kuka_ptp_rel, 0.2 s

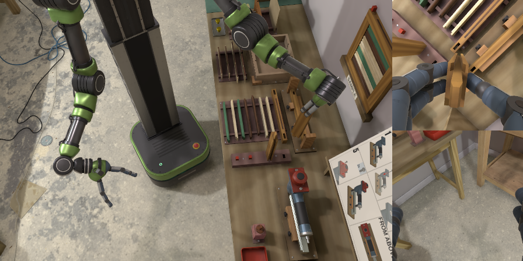R joints 43 5 74 62 -106 7, 516 -347 186, 74 37 -56, 41 -91 -6, 126, tips 0 -75 146, 12 74 147, -12 74 147. L joints 19 48 40 -34 -96 -103, 629 457 276, -21 -19 -96, -23 96 -14, 14, tips 0 15 144, 12 -16 146, -12 -16 146. Torso joints 841. Base. Camera 1074 -216 1395, -46 18 -87, 48 88 -7

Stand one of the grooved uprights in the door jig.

L: PTP_REL {A1 -0.63, A2 -3.24, A3 6.11, A4 -1.61, A5 4.89, A6 -10.07}
L: GRIP(0.0)
